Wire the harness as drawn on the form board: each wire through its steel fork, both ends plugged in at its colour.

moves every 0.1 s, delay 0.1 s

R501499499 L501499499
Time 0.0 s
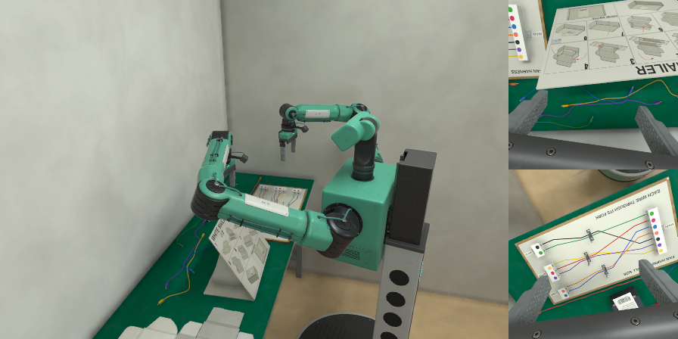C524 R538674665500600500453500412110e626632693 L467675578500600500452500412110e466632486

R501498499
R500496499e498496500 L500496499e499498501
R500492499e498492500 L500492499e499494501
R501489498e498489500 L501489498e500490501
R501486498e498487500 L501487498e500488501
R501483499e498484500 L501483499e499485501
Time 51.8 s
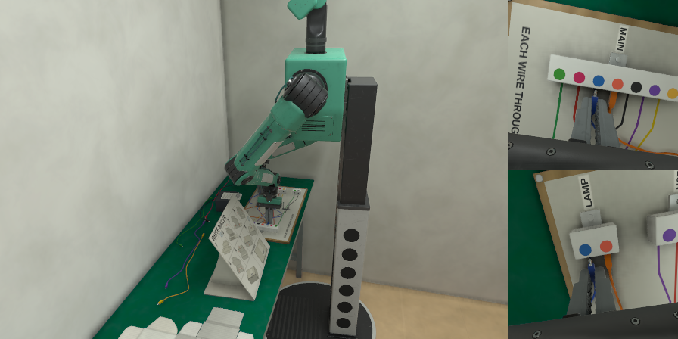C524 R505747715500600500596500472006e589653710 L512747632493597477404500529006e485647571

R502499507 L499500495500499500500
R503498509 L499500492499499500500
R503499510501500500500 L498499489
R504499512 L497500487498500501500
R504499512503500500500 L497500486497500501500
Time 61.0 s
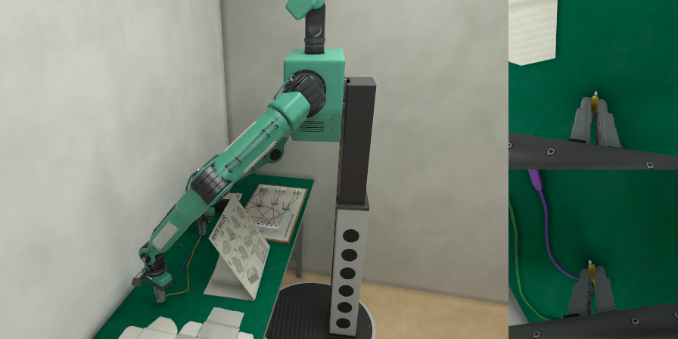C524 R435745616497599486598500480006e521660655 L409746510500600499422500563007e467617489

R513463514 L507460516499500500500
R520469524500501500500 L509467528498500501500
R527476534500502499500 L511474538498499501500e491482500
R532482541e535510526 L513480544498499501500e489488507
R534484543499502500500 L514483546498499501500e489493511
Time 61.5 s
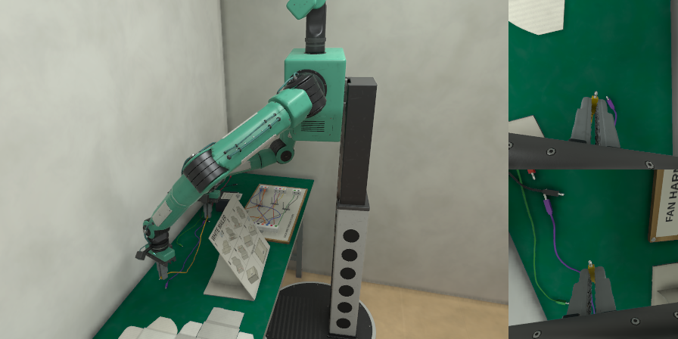C524 R445728627497599486598500478006e537666667 L413728523498600497422501562006e464605484

R535486543500502500500 L515485547498499502500e489496514
R535486543500502500500 L516485546498499502500e488499517
R534486543500502499500 L515485547498499501500e488499519
R534487544500502499500 L515485547498499501500e488501521
R534487543 L514485547498499502500e487501524
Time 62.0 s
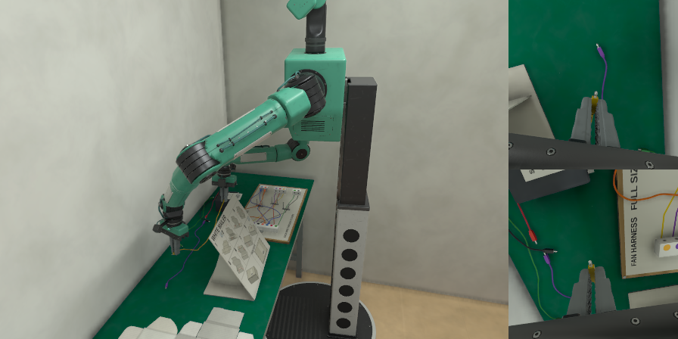C524 R465720652496599486597500474006e558667682 L422720551495600493420501560006e458604493

R535487543500501500500 L515485547498499502500
R534486543500502500500 L515485547498499501500
R534486542500502500500 L516486546498499501500
R535487542500502500500 L516487545498499501500
R535488542501502500500e535486523 L517488545498499502500e489503535
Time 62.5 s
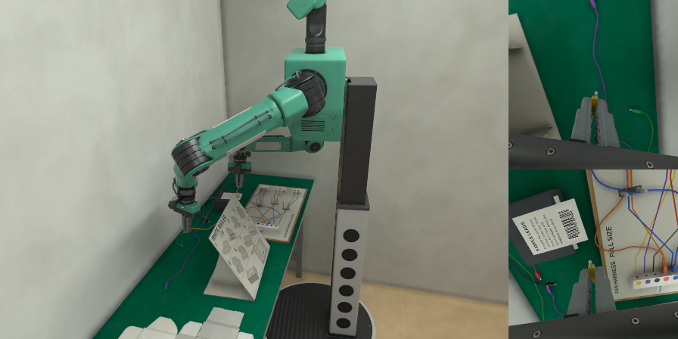C524 R482713673495599486596500472006e578662698 L429713573493599489419501559006e452605507

R535490541501502500500e535484520 L518489545498499502500e489503537
R536491541500503500500e536481520 L520489544497499502500
R537492541500503500500e536478520 L522491543497499502500
R538493540500503500500e536477517 L523493542497498502500
R539496539500503500500e536476514 L526496540497498502500
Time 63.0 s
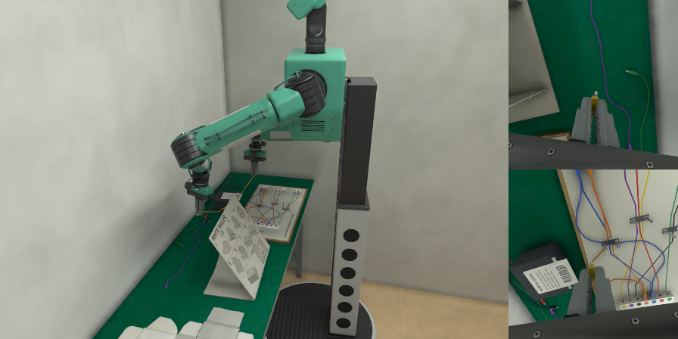C524 R501709695495599486594501467006e599651708 L439708597489598484418500557006e448608528

R539499538500503500500e535475510 L529499538497499502500
R541504536501503500500e534476506 L534503536496498503500
R542509533501504500500e533478501 L538508531496498503500
R541516527501505500500e529482495 L542516523495498503500
R539522521500505500500e524487491 L545522515495498503500
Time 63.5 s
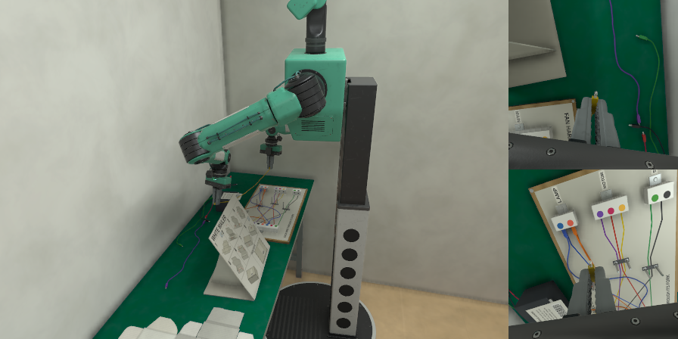C524 R523711715494599487592501461006e618638710 L457710617485596477416500554006e452616550

R537527516501504500500e519492488 L547526509495497504500
R534528512501504500500e516495487 L546527505495497504500
R530525510501504500500e512497488 L542525503495498503500
R526522508500504500500 L537522502496499502500
R518515506500503500500 L526515502497499501500
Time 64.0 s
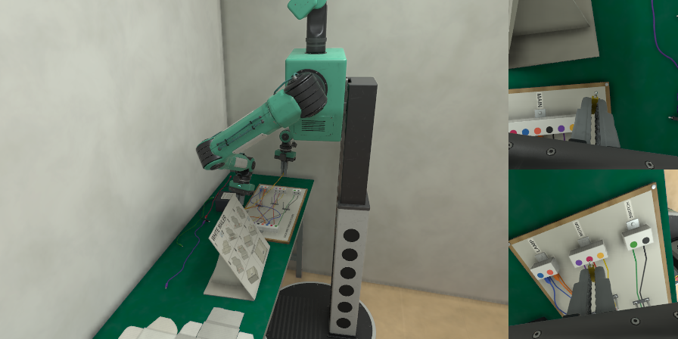C524 R541725722493599487589501454006e627635703 L481724621480592467414500551006e464629564

R511509503 L516509501
R505503501 L507504500
R502500499
hold
L501499499500500501500
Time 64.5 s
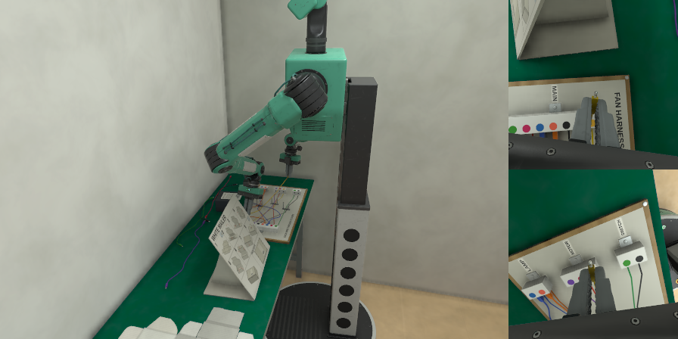C524 R545729724493599487588501452006e628634702 L487728622480591464413501550006e467632566

hold
L501499499
hold
hold
R500499498 L500500498
R500499497 L500501496
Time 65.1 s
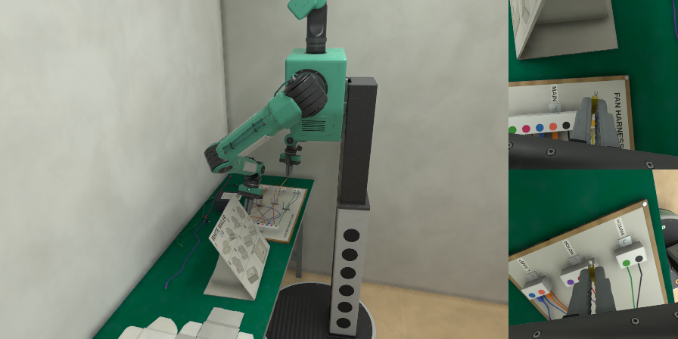C524 R545729724493599487588500452006e628634702 L487728621479591464413500550006e467632566

hold
hold
R500499499
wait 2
R501502499 L501502499
R501507499 L501507499500499500500
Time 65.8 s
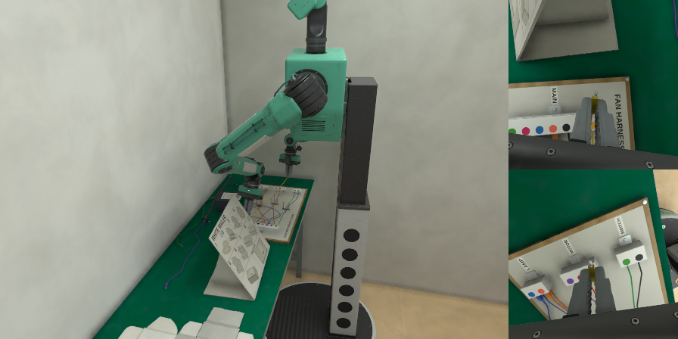C524 R545729723493599487588500452006e628635702 L486728621479591464413500550006e467632565

R501514499500501499500 L500513499
R501519500 L500518499
R501521500 L500521499
R501520500501500500500 L501521499
R502515499 L500515499501500500500
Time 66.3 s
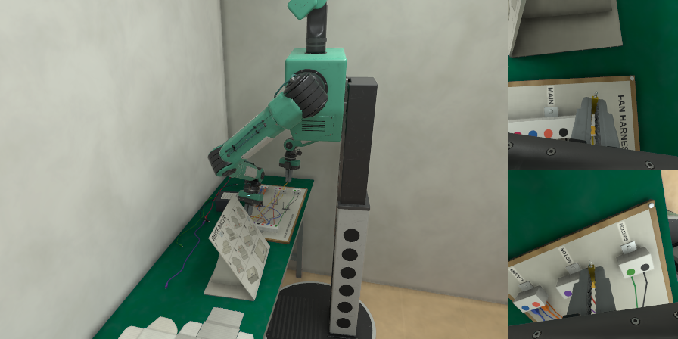C524 R545738724493599487587500451006e624639701 L486737621480591464413500549006e472637567

R500509498e495507495 L501509500
R498504494500499500500 L502504504503498498500
R495500489500497500500 L504501510506496497500
R491499482500494500500 L505499517511494495500e498499496
R488499476500492500500 L507499523514492494500
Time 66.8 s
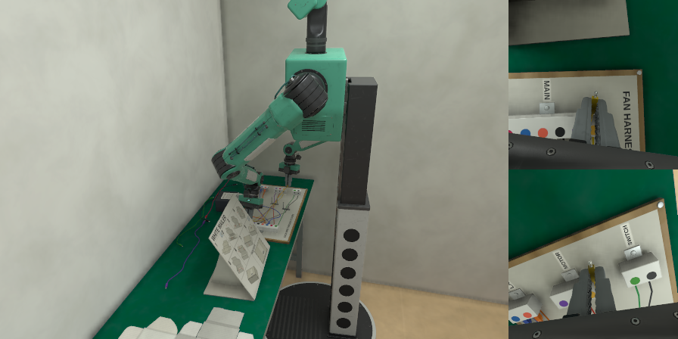C524 R543742720494599488589500454006e622641700 L487741624484594469411500546006e473638566

R487499473500491500500 L508499525515491493500
R488499473500491500500 L509500525515492494500
R489499476500492500500 L508500523515492495500
R490501480500493500500e494508496 L506501520513493496500
R494505488 L503507511509495497500
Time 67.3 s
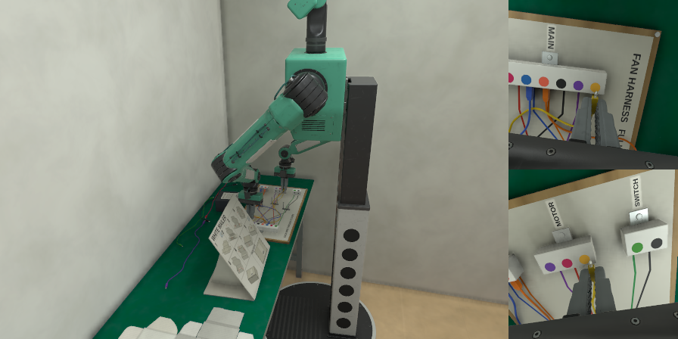C524 R536742708496599487595499469006e618644699 L491741637498600494405500531006e474641561

R498508496500498501500 L502513503
R501508501 L501514498502499500500
R501507502 L500511498
R501504501 L500506497
hold
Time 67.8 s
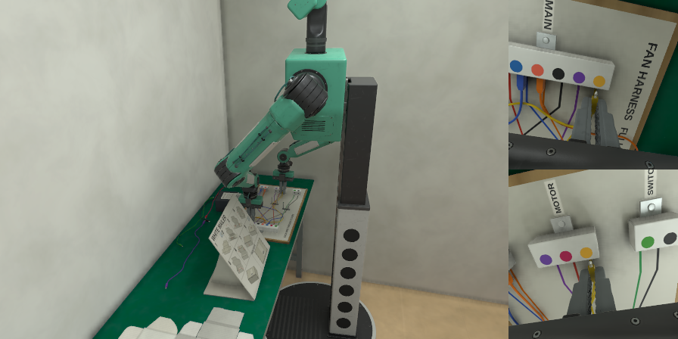C524 R535747707496599487596500472006e616646698 L492747639501600500404501528006e477644560

hold
hold
R502499502501500499500 L500499496499501501500
R503499505 L499499493
R503499508501499499500 L498500491499500501500e496497498
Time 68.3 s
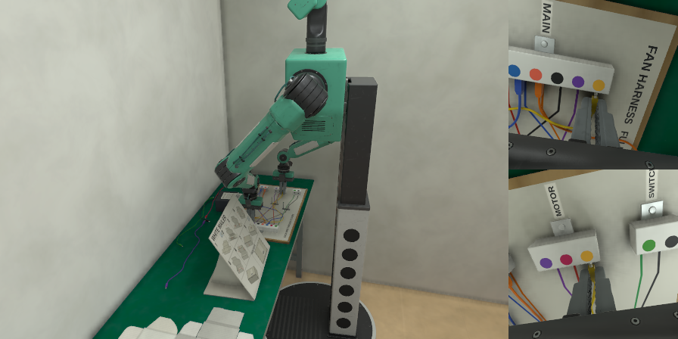C524 R536747708497599487596500472006e616646699 L491747638500600499404500529006e476644560

R503499509 L498500489
R504499511502500500500 L497500486497500501500
R505499512503500500500 L496500484
R504499509503500499500 L496500483
hold
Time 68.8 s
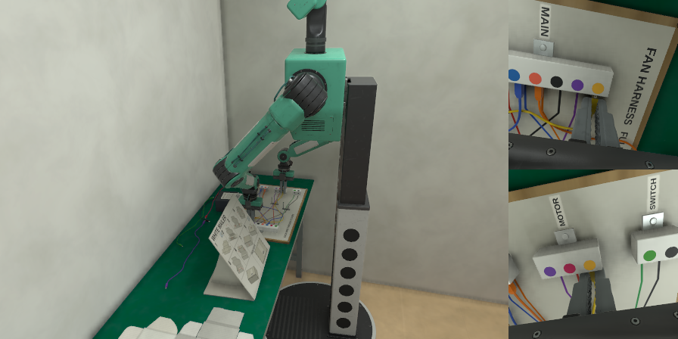C524 R536747710496599486596500472006e616645700 L491747637500600502405499530006e475643558

hold
L497500486
L497500489495499501500
L499499493
L500499496497499500500
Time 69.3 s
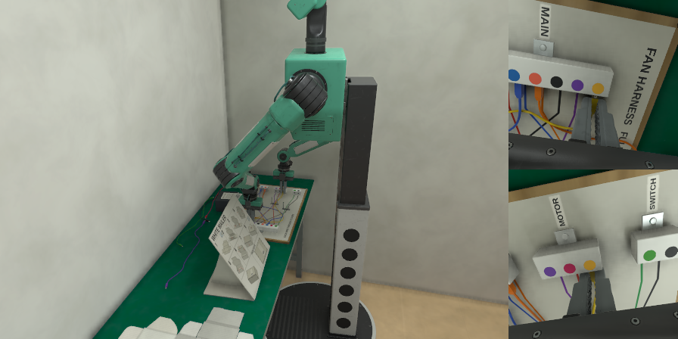C524 R536747710497599486596499472006e616645700 L491747637500600501404499529006e476643559

L500499499
R503499508 L501498500
L501498499
L500498496
L499498492499500501500
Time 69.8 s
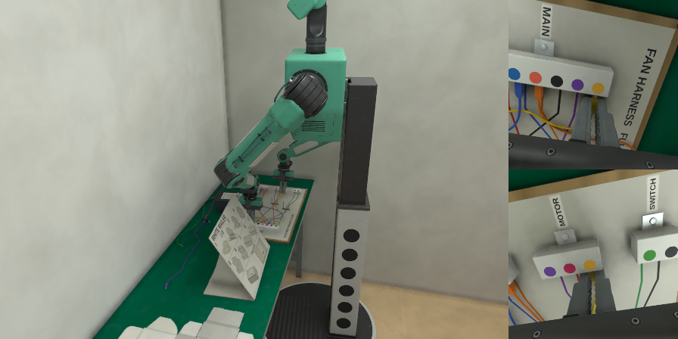C524 R536747710497599486596499472006e616645701 L491747637500600500404500529006e476643560

L498499488498500501500
L497499486
L496499484496500501500
L496499483
hold
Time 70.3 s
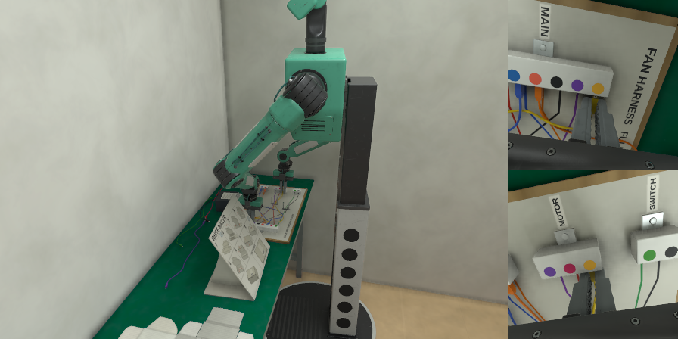C524 R536747710497599486596499472006e616645701 L491747637500600503405500530006e475644558

hold
L497500486
L498500489
L499500493495499501500
L500500496
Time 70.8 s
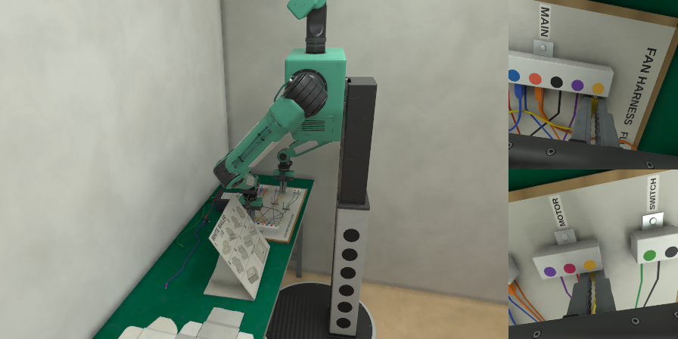C524 R536747710497599486596499472006e616645701 L491748637500600501404500530006e476644559

L501500499498499500500
L501500501
L501500499
L500500496
L499500492499500501500
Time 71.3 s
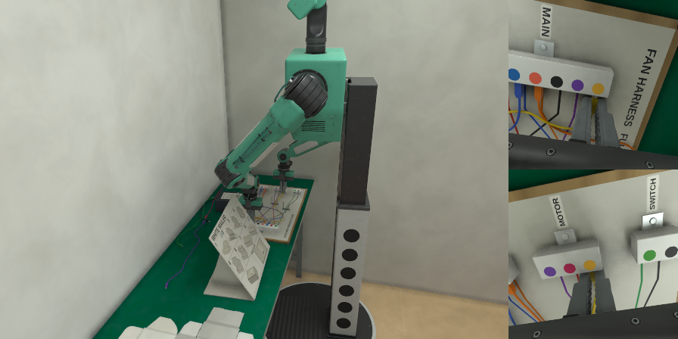C524 R536747710497599486596499472006e616645701 L491748637500600500404500529006e476644560

L498500489e495497497
L497500487
L497501487497500500500
L498500490
hold
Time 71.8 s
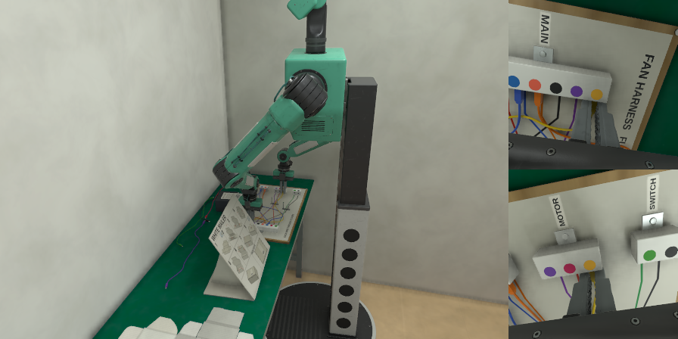C524 R536747710497599486596499472006e616645701 L491748636500600500404500530006e475643559

hold
R503499506 L499501492
R502499504 L499501494
R502499502 L500500496
R501499500503500500510 L500500498498499501510
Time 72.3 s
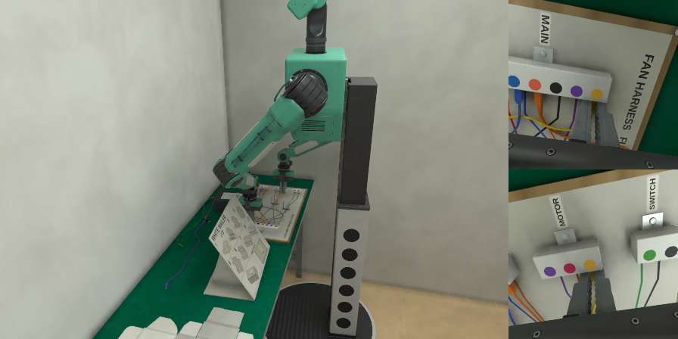C524 R536747710497599487596499472006e616645700 L491748636499600499404500529006e475643559

R501499499502500500507 L501500499499499500507
hold
hold
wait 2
R501498499
R501493499 L500494499
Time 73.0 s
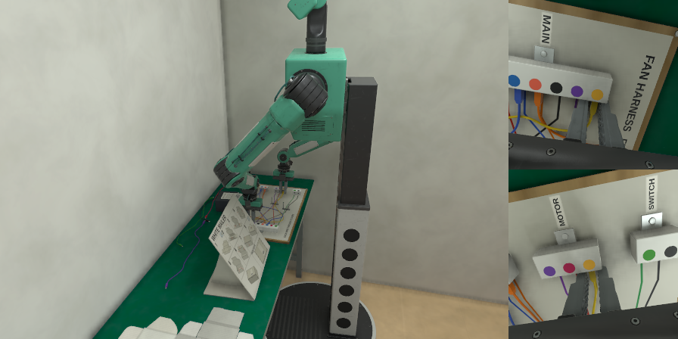C524 R536747709497599489596500472013e616645700 L491748636500600498404500529013e476643560

R501486499 L500486499
R500476499e507494502 L499476499
R497469497 L498470499
R490470492 L492471499
R481475486 L483478498500499500500
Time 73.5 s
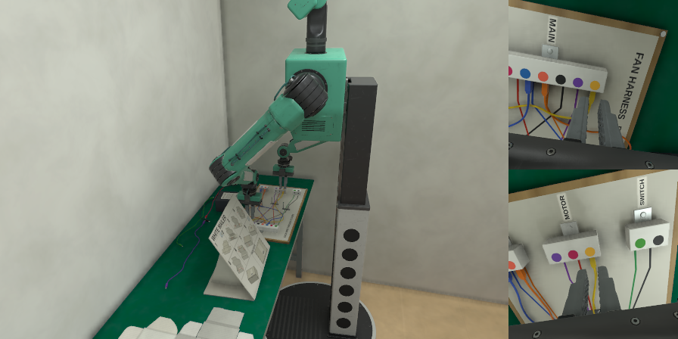C524 R535736709497599489596500472013e620642701 L490737636499600498404500529013e470639556

R469483479501499499500 L472488498500497500500
R460489473e471523492 L464495499500496500500e491489499
R455492470502500500500e465527488 L460498498500496500500e492490500
R455492469502500500500e463526488 L459499498500496500500e493492500
R455493469e460525488 L460500495500496500500e494494498
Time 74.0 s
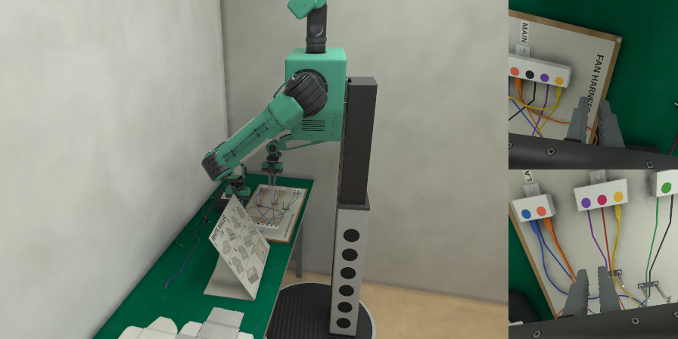C524 R516729697498600492596500473013e605653698 L472733635500600498403500523013e465634555

R455493469501499500503e457523486 L461499492501496500503e494493495
R455494469e455521485 L461499483501496501500
R455496469502499500500e454519484 L462499476500496501500
R456497469e454517483 L464499467500496500500
R458498470501500499500e454513482 L466498461501496500500
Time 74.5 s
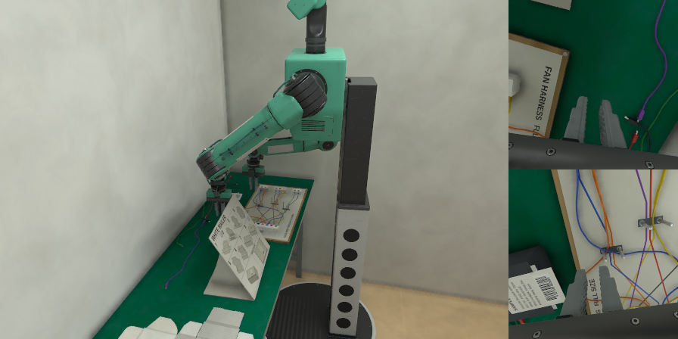C524 R488726679499600494597500474016e581664690 L449733626500600498401500515016e461630548

R460499472501500499500e456510482 L469499455501496500500
R463500474501500500500e459507483 L472499453500497500500
R466501477501499500500e463505484 L475499451500497500500
R468501479501499500500 L477499450500497501500
R471502480 L480499449500498501500
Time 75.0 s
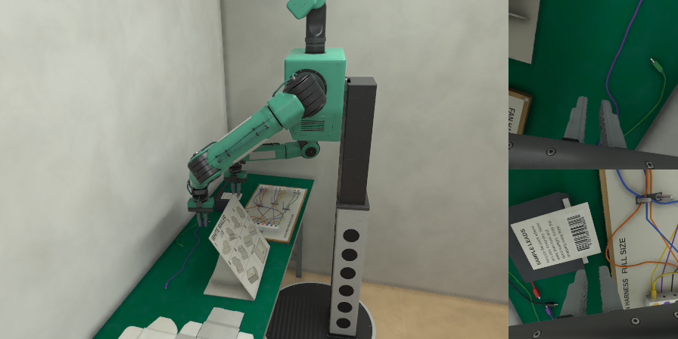C524 R469727667500600496597499475016e560668681 L434733603500600499400500509016e458626528

R473502481501500501500 L481499448500498500500
R474502482 L482499448500497500500e502491466
R474503482501500500500 L483499448500497500500e503490468
R475503483 L484499448500498500500e505491469
R475503484501500500500 L484500448500498500500e506492471
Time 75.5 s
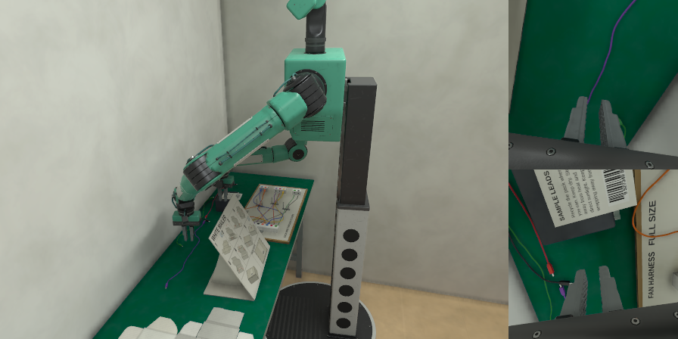C524 R454729657500600498597499475016e544667674 L424733575500600499400500504016e459621509

R475503483 L484500448500498500500e507493473
R475502483501499500500 L484499448500498500500e507493475
R475502484 L484499448500497500500e508494478
R476503484 L484499449e508495481
R478506486501500501500 L486502454500498500500e507498486
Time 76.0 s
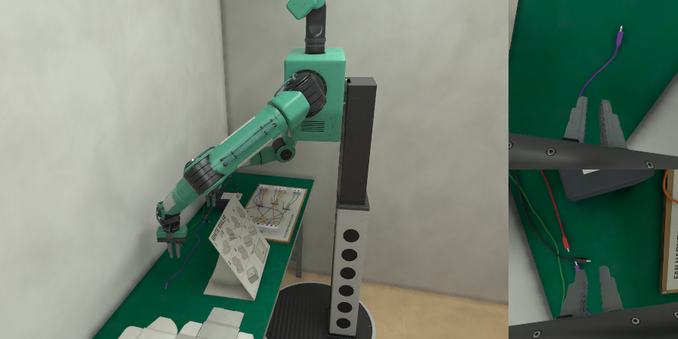C524 R440731648501600499597499476016e529663667 L414733547500600499400500500016e463617495

R482510488 L488506462e505502493
R488514492500500500500 L493512476500499500500
R495518497 L497516488
R499517500 L500516497
R501513501 L501512500
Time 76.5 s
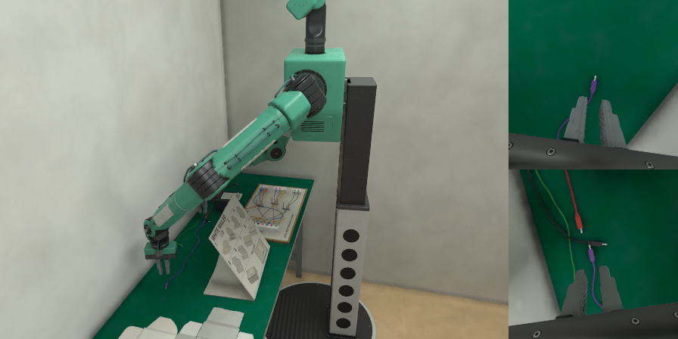C524 R433739644501600500597499476016e520660662 L409740532501600500400501498016e465621495

R501506501 L501506501
R501502500
hold
hold
hold
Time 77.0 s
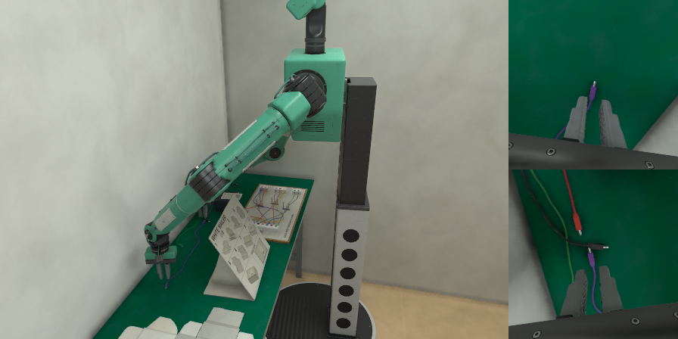C524 R432741643501600500597499476016e520660662 L409742532500600500400500498016e466622496

hold
R502499502 L502498501
R502499503 L502497503
hold
hold
hold
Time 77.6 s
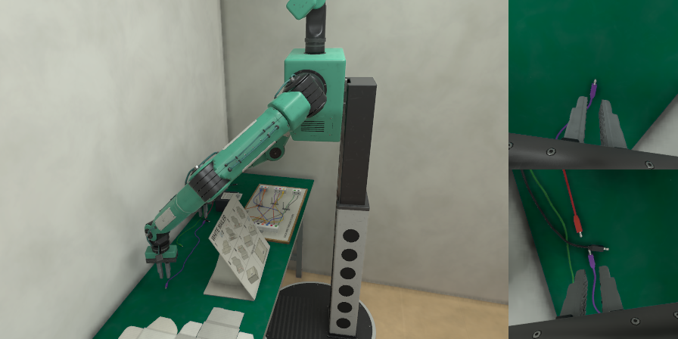C524 R433741644501600500597499476016e520660663 L409742533500600500400500498016e466622496

R501502501 L502502501
R501506501 L502507500
R500512500500499501500 L502513500500500501500
R500517500500498501500 L501517500
R501517501 L501517500
R501514501 L501514500
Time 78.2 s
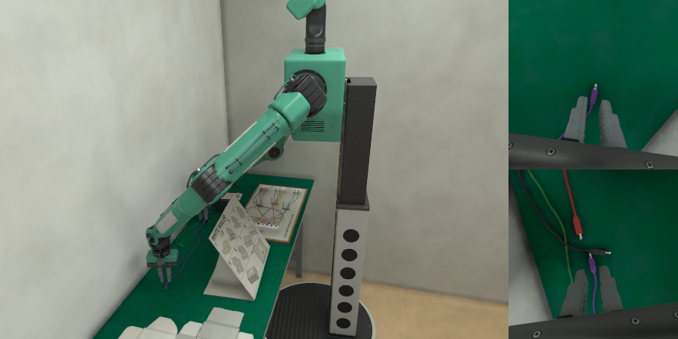C524 R432748644500600500598500478016e517659661 L410749533500600500400500498016e467627501

R501510501 L501510500
R501507500 L502507501
R501503500 L501503501
hold
hold
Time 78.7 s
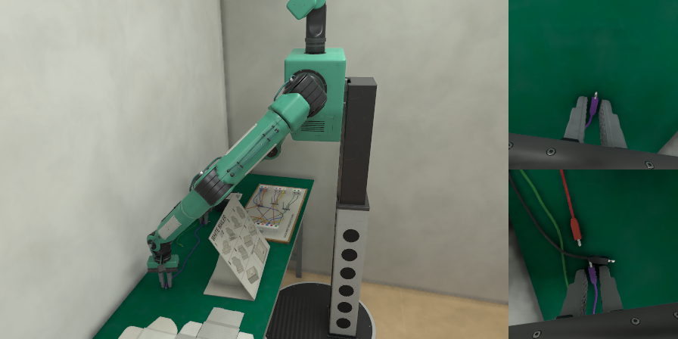C524 R432752644500600500598500478016e515658661 L409753533500600500400500498016e467630504

R501501500500500500484 L502501501500500500484
hold
hold
hold
hold
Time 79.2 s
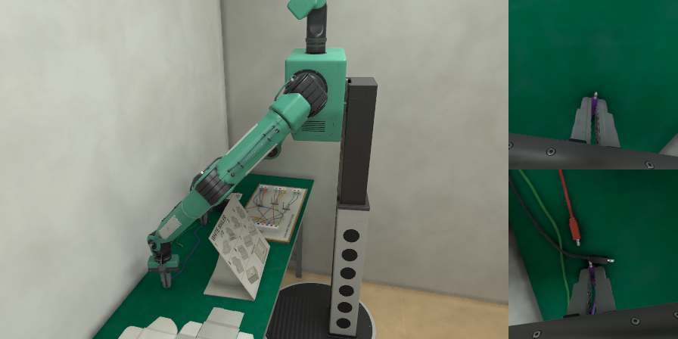C524 R433752644500600500598500478006e515658661 L410753533500600499400500498006e467630504

hold
L500501500
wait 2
R500498497 L501498500
R499494493 L502493501
R500485494 L502483501e495486489
R502476498 L502473501
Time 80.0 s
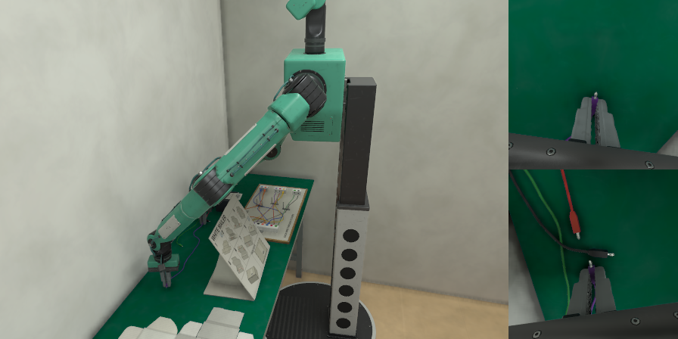C524 R432749642500600500598500478006e516658660 L410750533500600500400500498006e467627501

R505470503 L503467503
R507468508 L506467509
R514470520 L509469520499501500500
R521474531 L513473531499502500500
R527479538 L516477539499502500500
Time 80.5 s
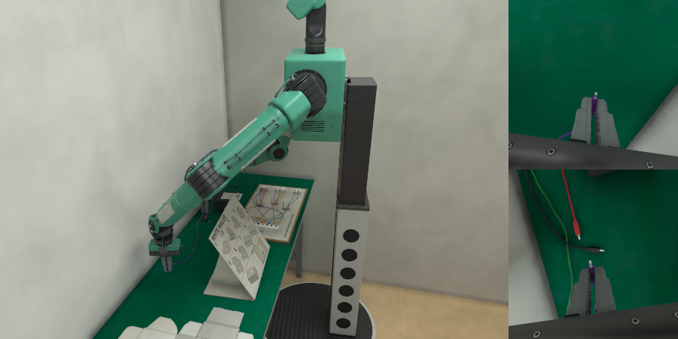C524 R437734649500600500598500478006e528663668 L413734540499600499400499500006e464617493

R531482542500501499500 L518481543498502500500e489494512
R532484544e532506525 L518483544498502500500e488496517
R531485544500501500500 L518484544499503500500e490498517
R531485543 L519484543499503499500e491500519
R532484543500501500500 L519484544499502499500e490501522
